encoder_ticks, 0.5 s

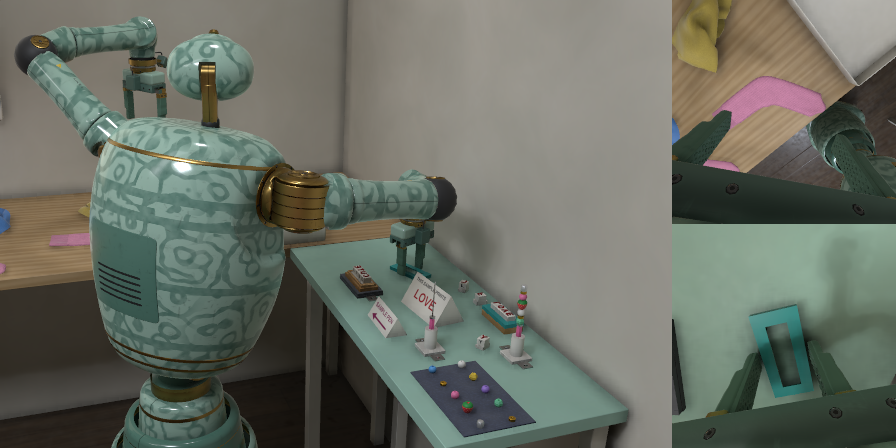R joints 95 28 -99 72 114 -91 -7, 603 -188 17, 0 0 -100, 98 -21 0, 52. L joints 32 128 -10 108 163 -111 44, 349 476 335, 0 0 -100, 0 -100 0, 110. Torso joints 239. Base. Camera -990 -1112 823, 76 55 -36, 60 -80 3
3128,2366,923,2862,3349,1015,1974,52,2411,3501,1930,3272,3906,790,2544,110,239,0,0,2048

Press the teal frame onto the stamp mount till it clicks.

3121,2364,924,2855,3346,1019,1968,52,2411,3501,1930,3272,3905,790,2544,110,239,0,0,2048
